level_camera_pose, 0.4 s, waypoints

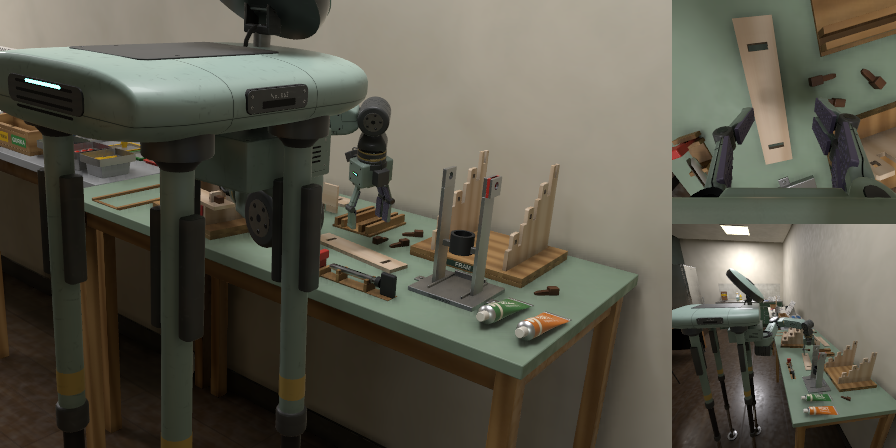R 101 507 1632, 2 98 21, 82 -13 56, 75. Base. Camera 594, 2 31 95, 100 -6 0
R525627658502598521582487556075 B500500500

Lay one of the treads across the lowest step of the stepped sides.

R521631656491599511574499568075
